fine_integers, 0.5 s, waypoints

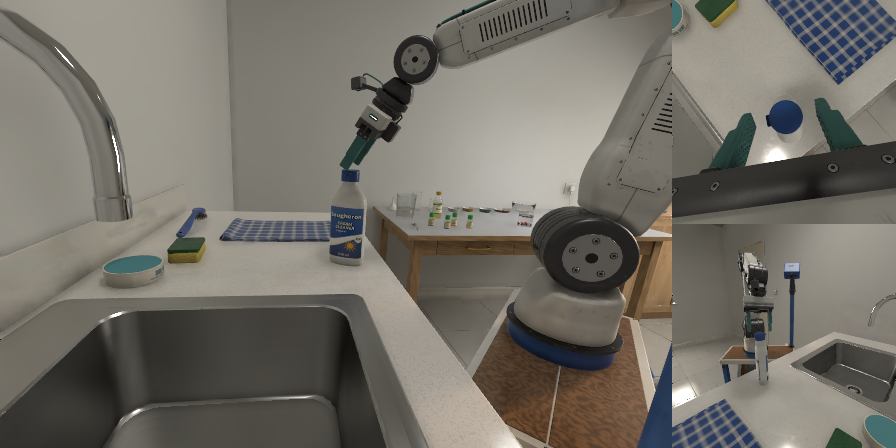R 651 86 1145, 54 9 -84, 29 -95 8, 66. Camera 240 673 1183, 59 -77 -24, -79 -61 4
65110,8586,114481,-29711,-4825,-8879,6613

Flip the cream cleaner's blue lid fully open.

65389,8762,112832,-29694,-4839,-8896,2613
